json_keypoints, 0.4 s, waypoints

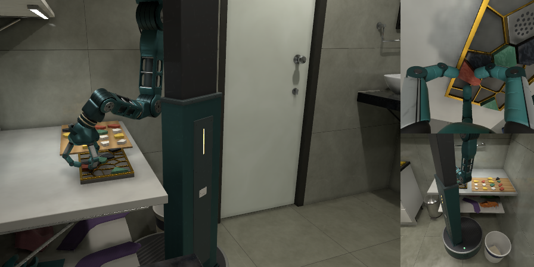R 68 346 27, 3 -2 -100, -60 -80 0, 35, tips 0 -26 136, 20 12 136, -24 14 137. Base. Camera -887 925 470, 59 -75 -29, -78 -62 1
{"arm": {"points": [64.4, 348.7, 146.8, 84.5, 368.1, 26.9, 51.8, 324.2, 26.9], "thumb": [0.0, -25.9, 136.0], "index": [20.3, 11.7, 136.4], "middle": [-23.8, 13.8, 136.8]}, "base": [0.0, 0.0, 0.000]}

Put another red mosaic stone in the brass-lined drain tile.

{"arm": {"points": [64.4, 348.7, 149.5, 85.6, 369.6, 29.6, 50.7, 322.8, 29.5], "thumb": [0.0, -26.2, 135.9], "index": [23.9, 13.9, 136.4], "middle": [-23.2, 14.0, 136.8]}}
